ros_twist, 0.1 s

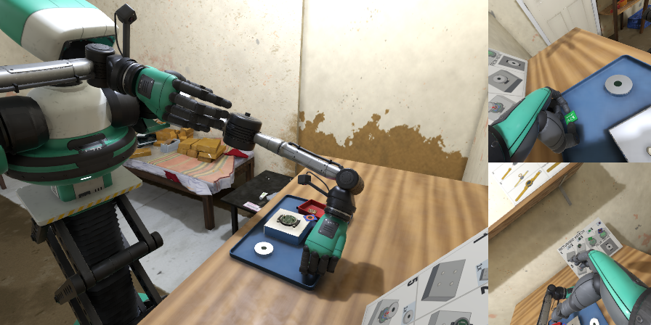R 450 116 399, 43 83 -35, 88 -48 -6, 96, tips 15 -12 123, 21 106 124, 4 106 125, -13 107 122, -28 104 102. L 601 242 1, -14 -1 -99, -14 99 1, 10, tips 17 -28 107, 18 -63 108, 6 -43 74, -10 -40 66, -22 -39 60. Base. Camera 851 -250 502, -62 68 -39, 75 66 -3

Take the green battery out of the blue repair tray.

right_twist: {linear: {x: 0.000, y: 0.000, z: 0.000}, angular: {x: 0.00, y: 0.00, z: 0.00}}
right_gripper: {position: 0.096}
right_thumb: {thumb_x: 0.000, thumb_y: 0.000, thumb_z: 0.000}
right_index: {index_x: 0.000, index_y: 0.000, index_z: 0.000}
right_middle: {middle_x: 0.000, middle_y: 0.000, middle_z: 0.000}
right_ring: {ring_x: 0.000, ring_y: 0.000, ring_z: 0.000}
right_little: {little_x: 0.000, little_y: 0.000, little_z: 0.000}
left_twist: {linear: {x: 0.000, y: 0.000, z: 0.000}, angular: {x: 0.00, y: 0.00, z: 0.00}}
left_gripper: {position: 0.004}
left_thumb: {thumb_x: -0.007, thumb_y: -0.015, thumb_z: 0.000}
left_index: {index_x: -0.005, index_y: 0.016, index_z: 0.000}
left_middle: {middle_x: 0.000, middle_y: 0.000, middle_z: 0.000}
left_ring: {ring_x: 0.000, ring_y: 0.000, ring_z: 0.000}
left_little: {little_x: 0.000, little_y: 0.000, little_z: 0.000}
cmd_vel: {linear: {x: 0.000, y: 0.000}, angular: {z: 0.00}}
